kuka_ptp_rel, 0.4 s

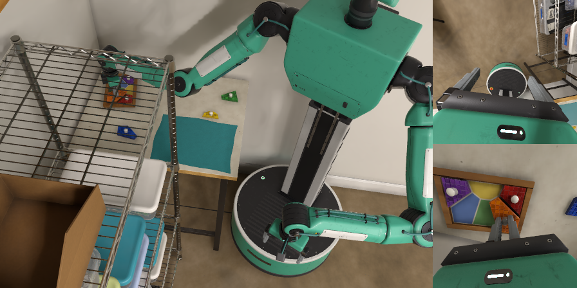R joints 31 31 89 53 -30 -85 129, 277 -843 44, 0 0 -100, 57 82 0, 15. L joints 45 29 -61 100 52 -98 58, 542 124 166, 0 0 -100, 0 -100 0, 110. Torso joints 825. Base. Camera 1135 204 1416, -52 -31 -80, -57 82 5

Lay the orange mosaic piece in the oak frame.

R: PTP_REL {A1 -0.01, A2 0.10, A3 -0.01, A4 -0.92, A5 -0.02, A6 0.71, A7 0.41}
R: GRIP(0.0)
